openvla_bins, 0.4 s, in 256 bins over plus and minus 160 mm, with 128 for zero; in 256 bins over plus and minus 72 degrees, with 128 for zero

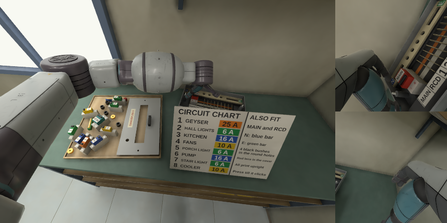R 564 -60 320, 0 62 79, 54 -66 52, 119, tips 21 -14 152, 30 130 154, 6 130 155. L 134 -115 737, -33 42 85, -52 67 -53, 38, tips 21 -17 153, 22 -97 155, 9 -54 85. Base. Head 3 52. Camera 623, 0 -62 -79

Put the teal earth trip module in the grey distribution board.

128 128 128 128 128 128 255 128 128 128 128 128 128 128 128 128 62 145 114 123 165 168 99 128 129 128 128 126 128 128 128 131 128 128 128 128 128
